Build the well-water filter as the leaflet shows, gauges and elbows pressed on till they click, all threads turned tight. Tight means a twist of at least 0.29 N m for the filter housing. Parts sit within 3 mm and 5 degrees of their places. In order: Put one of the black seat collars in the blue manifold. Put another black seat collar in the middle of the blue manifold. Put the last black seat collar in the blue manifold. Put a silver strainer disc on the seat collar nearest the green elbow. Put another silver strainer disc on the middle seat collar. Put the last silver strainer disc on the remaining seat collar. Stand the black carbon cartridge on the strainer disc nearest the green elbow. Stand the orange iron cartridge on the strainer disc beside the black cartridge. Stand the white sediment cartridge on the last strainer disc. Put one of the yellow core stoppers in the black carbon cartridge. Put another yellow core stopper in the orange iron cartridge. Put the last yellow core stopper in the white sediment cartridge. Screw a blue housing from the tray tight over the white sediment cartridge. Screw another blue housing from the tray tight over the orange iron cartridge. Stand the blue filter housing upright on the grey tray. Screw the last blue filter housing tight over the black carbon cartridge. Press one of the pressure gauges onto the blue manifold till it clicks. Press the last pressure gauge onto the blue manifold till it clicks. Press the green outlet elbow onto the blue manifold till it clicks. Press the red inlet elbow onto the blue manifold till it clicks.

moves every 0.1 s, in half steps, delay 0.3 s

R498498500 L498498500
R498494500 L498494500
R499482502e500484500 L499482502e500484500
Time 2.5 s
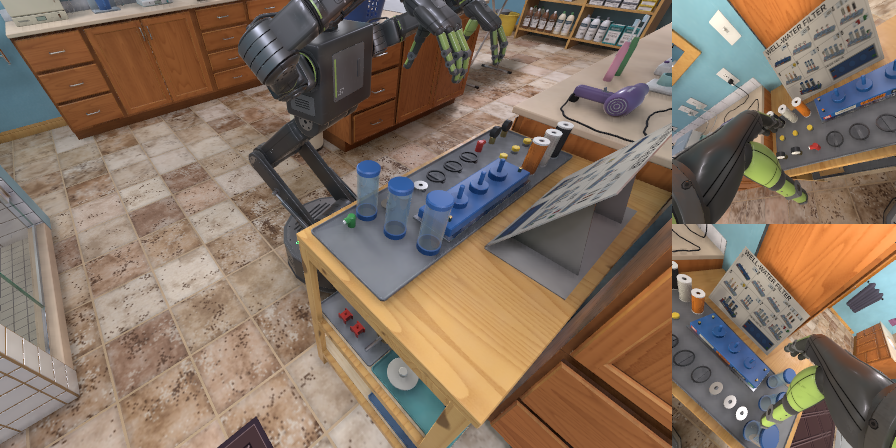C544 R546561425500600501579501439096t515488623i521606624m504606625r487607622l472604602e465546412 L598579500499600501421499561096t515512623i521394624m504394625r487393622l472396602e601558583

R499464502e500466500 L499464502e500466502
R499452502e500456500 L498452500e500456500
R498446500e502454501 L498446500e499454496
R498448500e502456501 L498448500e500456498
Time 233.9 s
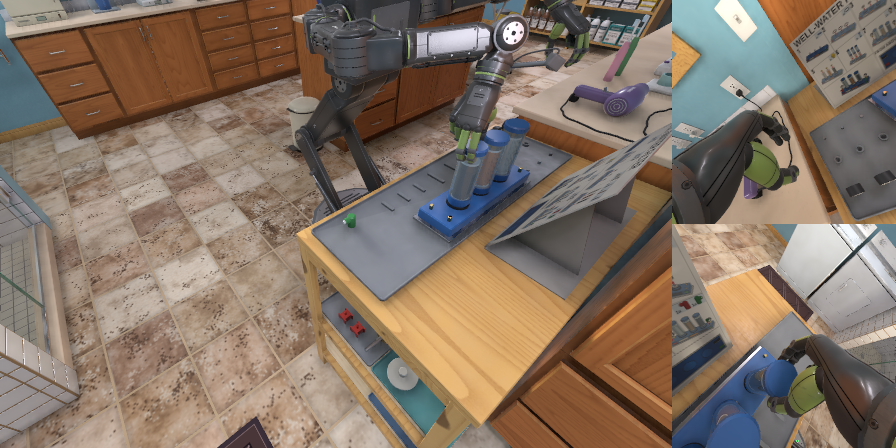C544 R571600408517598508417519447050t514510624i524576625m506575625r490543556l478542551e508548431 L662585504502600497437503577041t515481624i523426626m506425626r490460566l478461560e645552599

R494496499498614499500e552494526
R494496501500614498500
R496496501500614498500t507524497i498491499
R496496501500614498500
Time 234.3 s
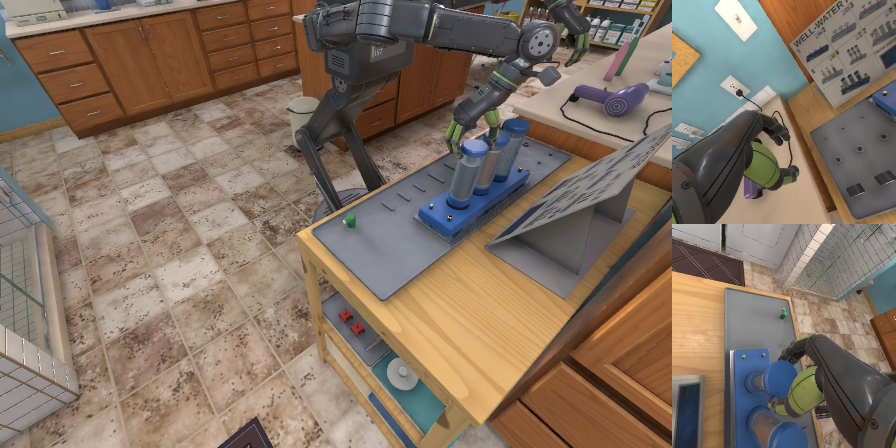C544 R571600409516598493406518528050t512510624i524576625m506576625r490543556l478542551e520540438 L662585504502600497437503577041t515481624i523426626m506425626r490460566l478461560e645552599

R498496500499614496500
R498498499499614496500
R497498497500614498500e458498480
R497498497500614498500
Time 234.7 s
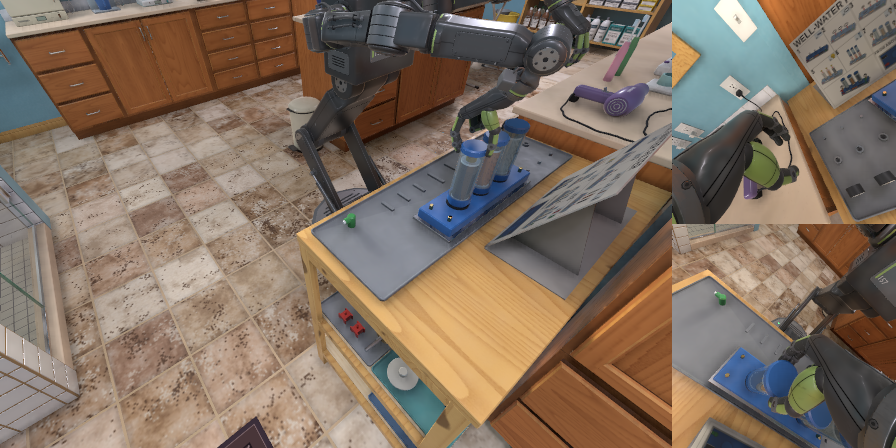C544 R572600409507598484450517585051t513511624i523577625m506576625r490543556l478542551e523546438 L662585504502600497437503577041t515481624i523426626m506425626r490460566l478461560e645552599

R497500495500614498500
R496500493499614496500t506522497i499489498
R496500491499614496500
R496500491500612498500
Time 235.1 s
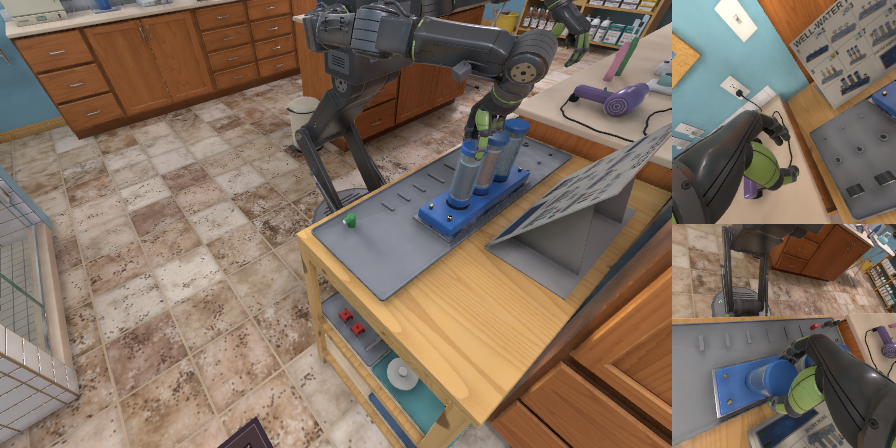C544 R572600409492599485530517594051t514512624i523578625m506577625r490543556l478542551e511545433 L662585504502600497437503577041t515481624i523426626m506425626r490460566l478461560e645552600

R494500491500604498500
R494500491500592498500t502520497i499486498m500488497
R494500493500572498500
R493500496498552500500
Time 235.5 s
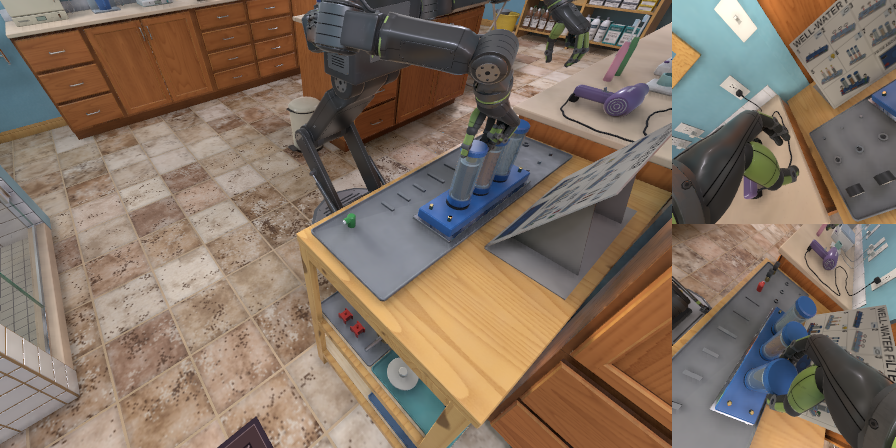C544 R573600408484599495590517541050t517513625i523579625m506578625r490543556l478542551e494539430 L662585504502600497437503577041t515481624i523426626m506425626r490460566l478461560e645552600

R493500496498528500500t499519497
R493500496500510500500
hold
hold
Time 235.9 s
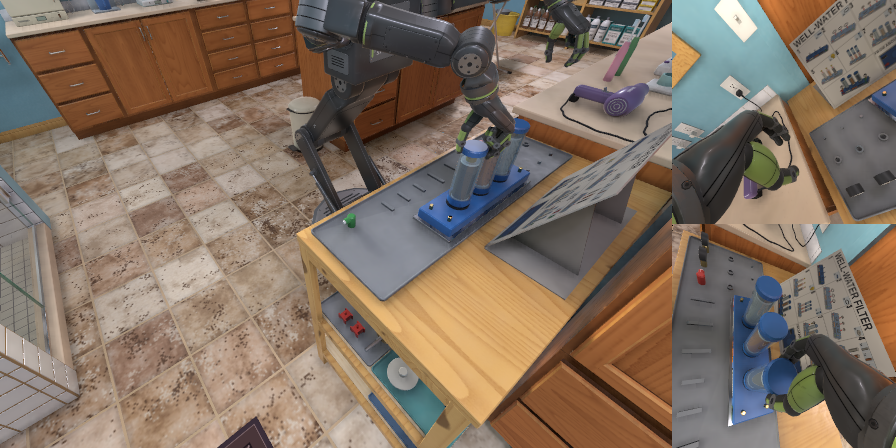C544 R572600408483599502599517503050t518513625i523579625m506577625r490543556l478542551e489534431 L662585504502600497437503577041t515481624i523426626m506425626r490460566l478461560e645552600

R493500498498502500500t499510499i499493499m500494499
Rt500500501i500499500m500499500
Rt500498500i500502500m500502500
R495500495500502502500t500496500i500504500m500504500
R495496497t499491499i500510500m500512500r500499502l500499501
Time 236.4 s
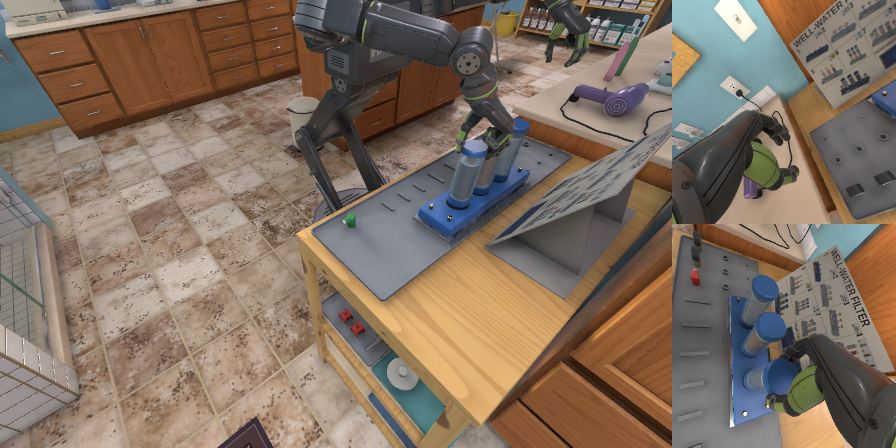C544 R572600408484599502599516502052t517512625i524580625m506578626r490543556l478542551e488534431 L662585504502600497437503577041t515481624i523426626m506425626r490460566l478461560e645552600

R496488501i500511500m500512500r500496503l500500503
R501468506496496501500t498496500i500506500m500507500r500499505l500499504
R504452509495490503500i500501500r500499503
R504458507497476503500i500499500r500500506l501498505
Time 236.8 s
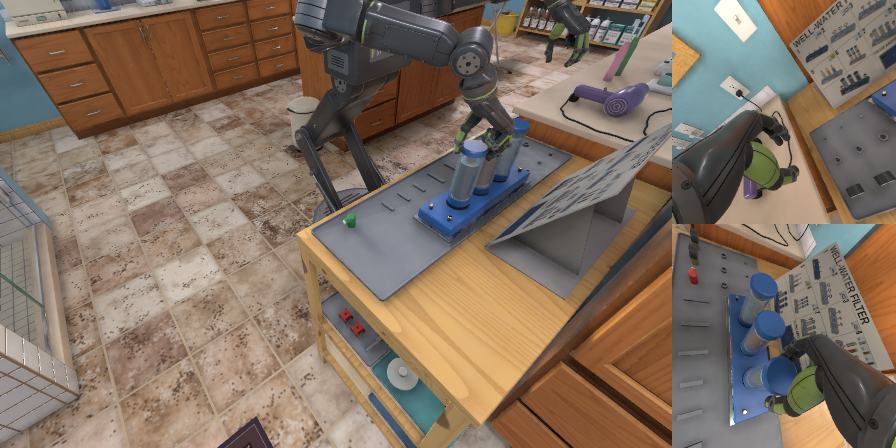C544 R572600407483598503598517501067t517505624i524588626m506587626r490542557l478541552e488534431 L662585504502600497437503577041t515481624i523426626m506425626r490460566l478461560e645552600

R499476506498460500500i500499500l501498503
R497490505500438502500r500500504l501499503
R497496505500418502500
R496500507500402502500r500500501
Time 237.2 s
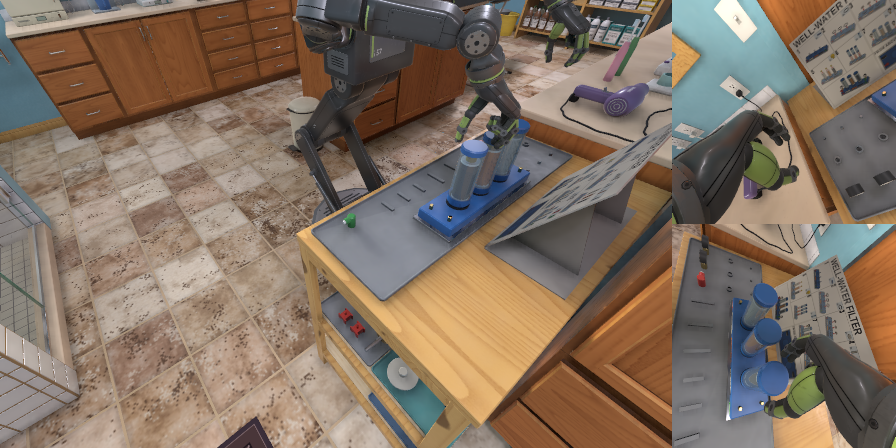C544 R573592408481598497597519514073t515503625i524591625m506591626r490540563l478540557e490532432 L662584504502600497437503577041t515481624i523426626m506425626r490460566l478461560e645552600

R494498508500392502500
R493496506500388502500
R491498506500388502500
R491498504499388502500
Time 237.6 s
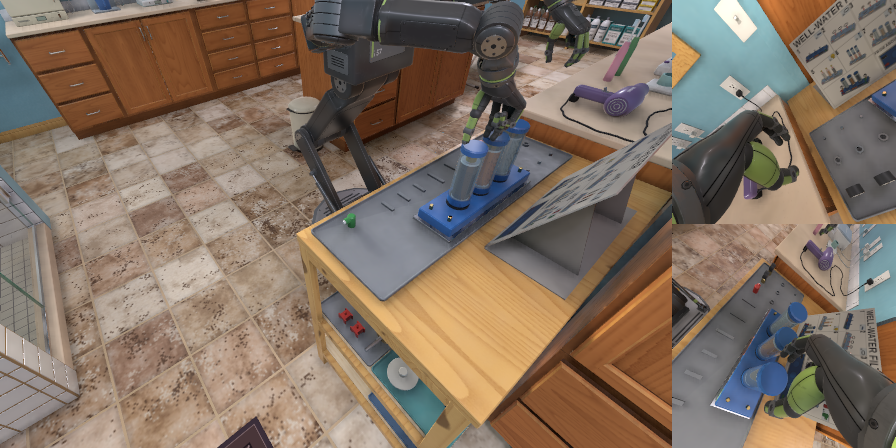C544 R572591409488598485560519577072t515503625i524591625m506591626r490540566l479539559e502539431 L662585504502600498437503577041t515481624i523426626m506425626r490460566l478461560e645552600

R490496500499388502500
R489498499499388502500
R491498498499388502500e542488527
R491496496497388503500e523476519
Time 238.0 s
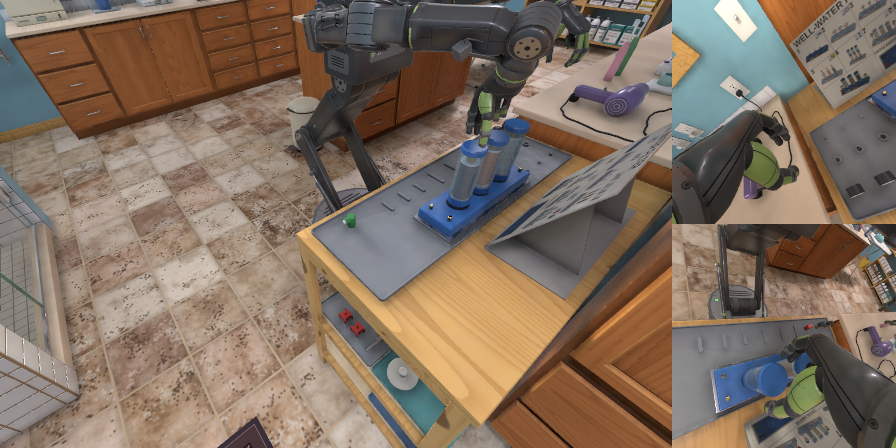C544 R572591409504598482481519596072t515503625i524591625m506591626r490540566l479539559e518542436 L662585504502600497437503577041t515481624i523426626m506425626r490460566l478461560e645552600

R490496494497388503500e502474510
R492498494499390502500e488474503
R494498491500390502500
R496498491499388502500
